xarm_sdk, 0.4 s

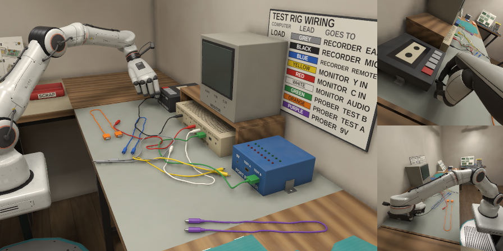R 688 258 33, 23 2 -97, 1 -100 -2, 0, tips 25 52 154, 27 78 156, 9 64 89, -14 61 79, -31 60 72. Base. Camera 223 -1093 519, 39 83 -40, 90 -43 0
arm.set_servo_cartesian([688.0, 257.6, 33.0, -178.9, -13.5, 0.3])
arm.set_gripper_position(0)
arm.move_thumb(24.9, 52.3, 154.3)
arm.move_index(26.5, 77.6, 156.3)
arm.move_middle(9.5, 64.1, 88.5)
arm.move_ring(-14.2, 61.3, 79.1)
arm.move_little(-31.2, 59.8, 71.9)
base.move(0.0, 0.0, 0.0)

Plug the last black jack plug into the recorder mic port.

arm.set_servo_cartesian([689.2, 257.5, 32.5, -178.9, -13.5, 0.2])
arm.move_thumb(30.2, 80.8, 137.4)
arm.move_index(32.6, 52.0, 138.3)
arm.move_middle(9.5, 64.0, 88.7)
arm.move_ring(-14.4, 61.4, 78.6)
arm.move_little(-30.5, 59.8, 72.3)
